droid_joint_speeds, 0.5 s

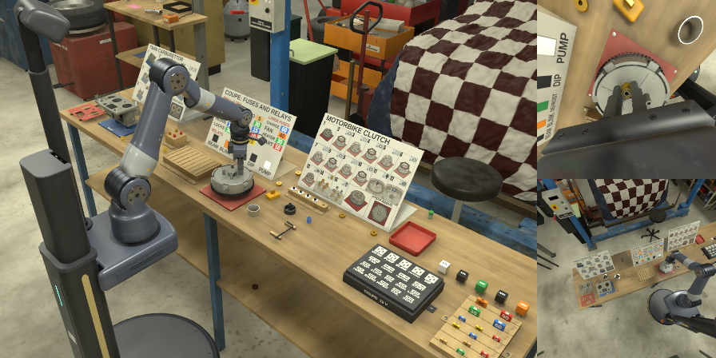R joints 4 36 88 1 57 41, 509 -30 100, -1 1 -100, -71 -71 0, 18. Torso joints 528. Base. Camera -565 -1216 1099, 60 58 -55, 70 -72 0

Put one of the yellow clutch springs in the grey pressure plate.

[0.00, 0.00, 0.00, 0.00, -0.01, 0.00, 0.70, 0.000, 0.000, 0.000, 0.000]
